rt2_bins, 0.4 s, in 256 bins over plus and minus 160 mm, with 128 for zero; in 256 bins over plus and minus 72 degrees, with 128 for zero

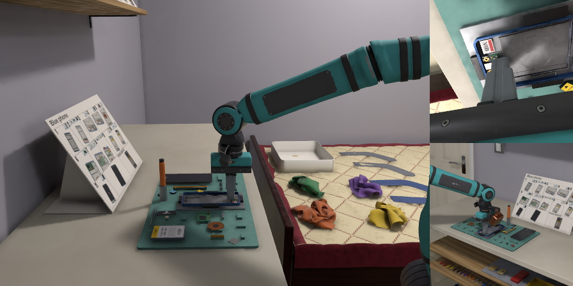R 577 -150 831, 0 0 -100, 100 9 0, 0. Base. Camera 538 821 1274, 8 -95 -29, -100 -8 -1

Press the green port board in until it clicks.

0 127 129 123 128 128 128 255 128 128 128
